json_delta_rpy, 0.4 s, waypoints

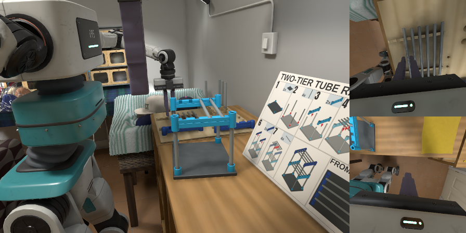R 299 -366 341, 0 -1 -100, 0 -100 1, 0. L 354 375 62, -1 0 -100, 99 11 -1, 15. Base. Camera 333 -706 406, 4 95 -32, 100 -6 -6

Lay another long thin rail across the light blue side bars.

{"right": {"position": {"x": -0.1, "y": 0.0, "z": 0.0}}, "left": {"position": {"x": 1.1, "y": 0.2, "z": -35.4}, "rotation": {"roll": 0.3, "pitch": -0.6, "yaw": 0.0}}}
